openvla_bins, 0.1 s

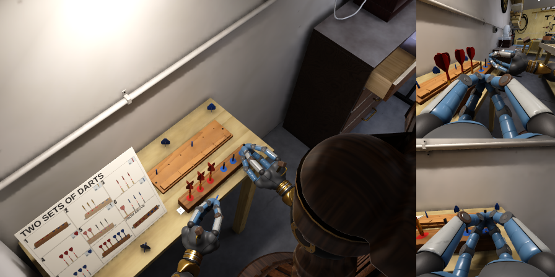R 142 43 1584, -66 -69 31, 43 -1 90, 0, tips 0 -10 179, 11 0 179, 0 10 179, -10 0 179. L 19 225 1448, 35 -78 52, 68 -17 -71, 0, tips 0 8 179, 10 -1 179, 0 -11 179, -9 0 178. Base. Camera 1431, 3 -54 -84

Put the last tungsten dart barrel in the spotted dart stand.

128 129 129 128 128 128 0 128 128 128 128 128 128 128 128 128 128 128 128 128 128 128 128 128 128 0 128 128 128 128 128 128 128 128 128 128 128 128 128 128 128
